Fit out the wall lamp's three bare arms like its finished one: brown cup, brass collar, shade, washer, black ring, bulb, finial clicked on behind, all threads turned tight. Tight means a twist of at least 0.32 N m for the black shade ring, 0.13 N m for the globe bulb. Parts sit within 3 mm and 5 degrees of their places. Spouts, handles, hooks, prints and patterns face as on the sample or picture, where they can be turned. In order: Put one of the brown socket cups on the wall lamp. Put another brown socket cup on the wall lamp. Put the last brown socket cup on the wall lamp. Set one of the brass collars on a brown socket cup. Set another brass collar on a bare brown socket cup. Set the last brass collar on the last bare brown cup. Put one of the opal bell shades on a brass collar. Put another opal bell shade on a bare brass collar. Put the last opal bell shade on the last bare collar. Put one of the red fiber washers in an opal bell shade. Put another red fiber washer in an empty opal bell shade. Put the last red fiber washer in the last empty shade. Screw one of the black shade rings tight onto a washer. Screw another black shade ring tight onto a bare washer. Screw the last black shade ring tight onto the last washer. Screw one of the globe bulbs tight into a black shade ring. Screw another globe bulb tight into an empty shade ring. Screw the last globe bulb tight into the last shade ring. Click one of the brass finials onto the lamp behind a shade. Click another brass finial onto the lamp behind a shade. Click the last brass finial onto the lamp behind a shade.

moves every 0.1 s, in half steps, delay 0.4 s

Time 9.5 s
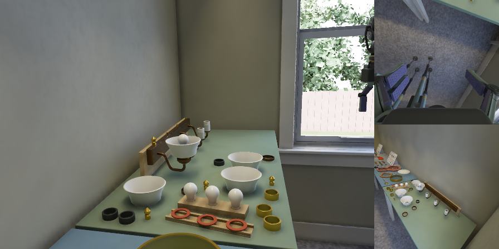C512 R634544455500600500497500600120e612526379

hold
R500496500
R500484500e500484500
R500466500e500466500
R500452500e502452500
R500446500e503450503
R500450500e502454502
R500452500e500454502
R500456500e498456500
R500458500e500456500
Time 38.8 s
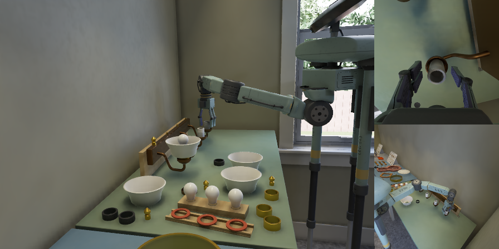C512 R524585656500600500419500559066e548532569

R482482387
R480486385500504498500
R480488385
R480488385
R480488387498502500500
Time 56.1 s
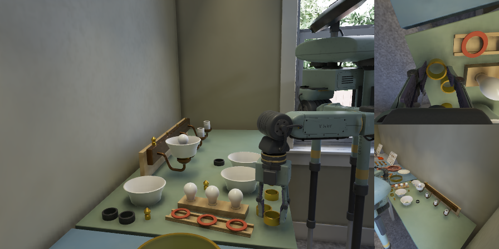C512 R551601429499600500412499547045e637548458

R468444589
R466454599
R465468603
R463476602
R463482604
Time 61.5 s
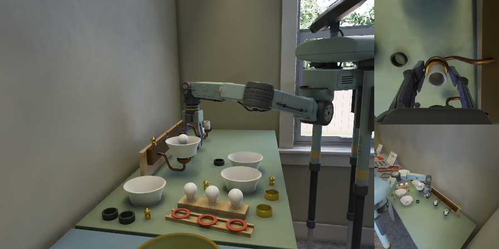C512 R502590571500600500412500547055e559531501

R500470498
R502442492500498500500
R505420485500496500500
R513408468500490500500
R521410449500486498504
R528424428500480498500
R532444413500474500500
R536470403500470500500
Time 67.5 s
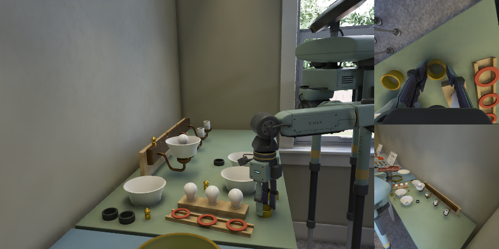C512 R551607445500600500432500427045e640543459

R486418562
R481428584
R478446600
R476460607
R475472613
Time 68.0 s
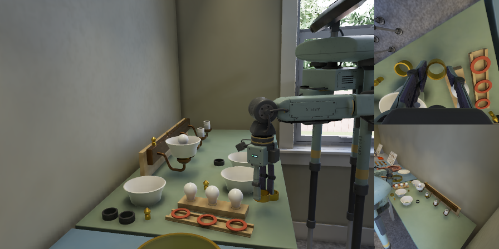C512 R549594451500600500432500427045e639537460

R475480611
R475484615
R475488613e447490507
R475490615e436506504
R475492613e431502507
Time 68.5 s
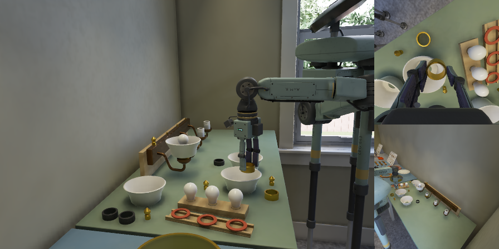C512 R544582477500600500432500427045e634528463

R473490613
R475488615
R475490615e413506522
R475490613e410512525
R475490613e412498536
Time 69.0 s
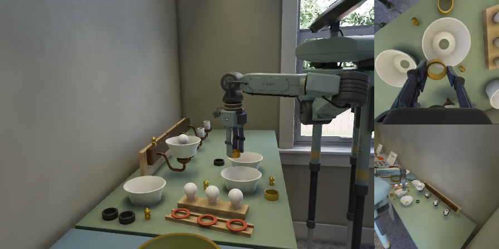C512 R537579506500600500432500427045e619525464

R475488615e414484549
R474490617e405508549
R475492613e406512555
R475490613e414498565
R475488611e424484573
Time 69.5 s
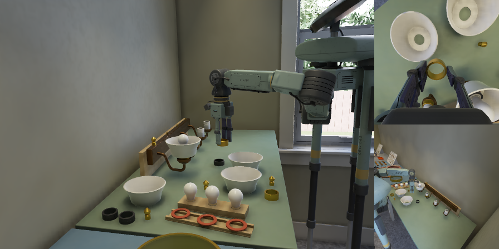C512 R531577536501600500432500427045e597523472

R475488615
R475490613e427502582
R475490615e423518588
R475492615e433514592
R475492615e444500598
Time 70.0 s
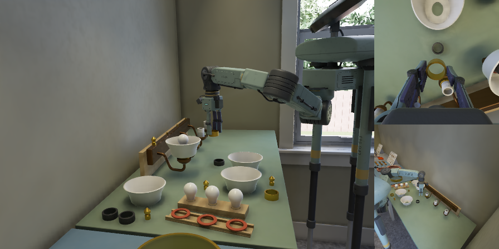C512 R524574565501600500432500427045e574522488

R475494615
R477498605
R478502598
R484508570
R489510541
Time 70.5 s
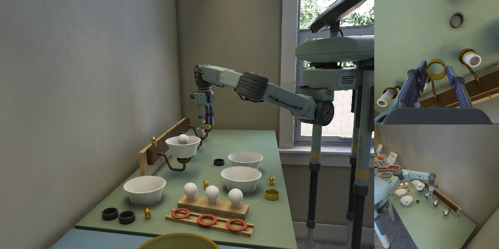C512 R518572595501600500432500427045e557523511

R495508515
hold
R500502500
hold
R498500500
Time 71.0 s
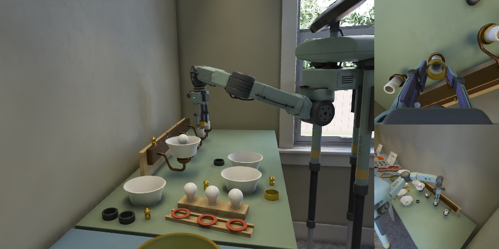C512 R514573613500600500432500427045e550524531

hold
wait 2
R500510498
R498520498
R496528499
R498532500
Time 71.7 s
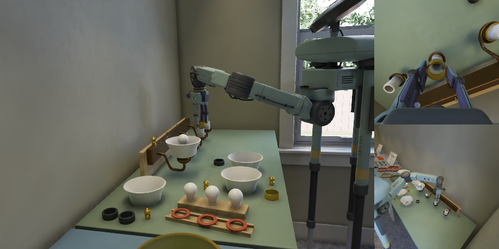C512 R514574614500600500432500427045e550524531

R500546500
R500556500
R500552500
R500538500
R500518500
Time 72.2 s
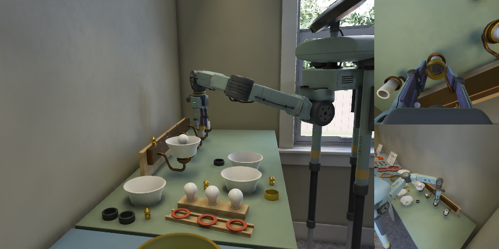C512 R513580613500600500432500427045e549526531

R500506500
hold
hold
R500500500500500500510
hold
